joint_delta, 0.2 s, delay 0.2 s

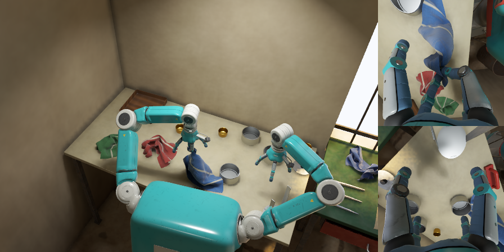R joints 148 88 -104 113 -51 99 142, 374 -306 210, 0 0 -100, 0 100 0, 126, tips 0 -73 123, 72 0 123, 0 72 123, -72 0 123. L joints 127 48 -65 101 -54 103 -63, 365 78 224, -1 0 -100, -87 -49 1, 0, tips 0 10 121, 75 0 122, 0 -1 124, -75 0 122. Torso joints 206. Base. Camera -679 -217 1460, 68 20 -71, 28 -96 0

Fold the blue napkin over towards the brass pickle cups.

L502499500495501502502500t500470475i500500500m500540447r500500500
